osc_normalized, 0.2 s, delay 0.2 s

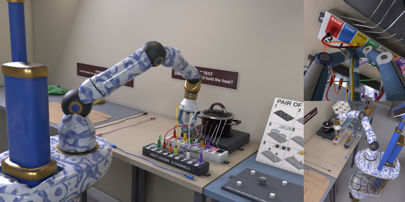R 527 -239 93, -8 7 -99, -17 -98 -6, 2, tips 0 -8 147, 9 5 146, -8 4 147. Base. Camera -822 -814 590, 84 48 -24, 50 -87 4

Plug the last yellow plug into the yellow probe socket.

[-0.006, -0.006, -0.005, -0.020, -0.024, 0.000, 1.00, 0.000, 0.000, 0.000, 0.000, 0.000, 0.000, 0.000, 0.000, 0.000, 0.000, 0.000, 0.000]
